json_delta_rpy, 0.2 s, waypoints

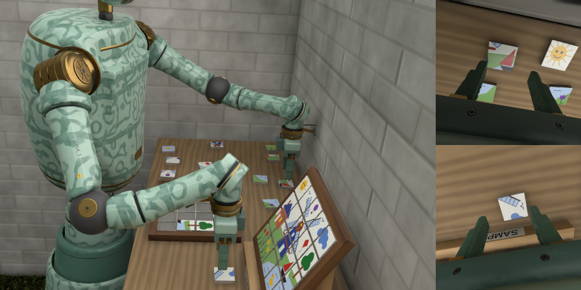R 461 -311 850, 0 -1 -100, -21 98 -1, 60. L 592 184 842, 0 -1 -100, 15 -99 1, 60. Base. Camera 570 -1164 1504, -14 90 -40, 98 18 5

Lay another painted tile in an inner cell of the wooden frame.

{"right": {"position": {"x": -1.0, "y": -0.6, "z": 0.4}, "rotation": {"roll": 0.1, "pitch": -0.1, "yaw": 0.0}}, "left": {"position": {"x": -1.0, "y": -0.8, "z": 0.9}, "rotation": {"roll": 0.2, "pitch": -0.2, "yaw": 0.1}}, "base": {"forward": 5.7, "left": 6.1, "turn_left": 0.9}}
